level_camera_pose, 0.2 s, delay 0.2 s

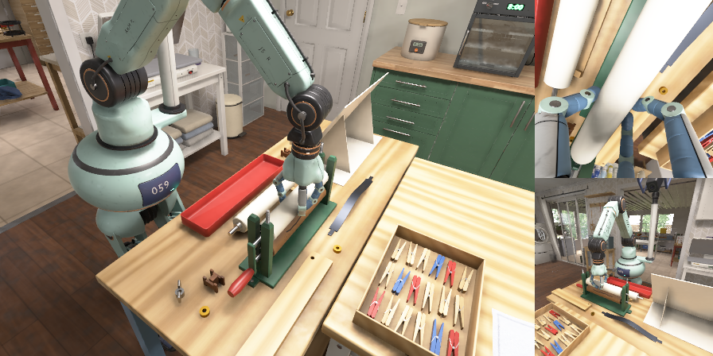R 86 479 554, 0 100 0, 82 0 -57, 37, tips 0 -45 147, 12 13 143, -12 13 143. Base. Camera 598, 1 58 81, 100 -2 0
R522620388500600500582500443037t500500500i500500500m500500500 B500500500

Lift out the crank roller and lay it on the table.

R521607389500600500582500443022t500532489i501478494m499479494
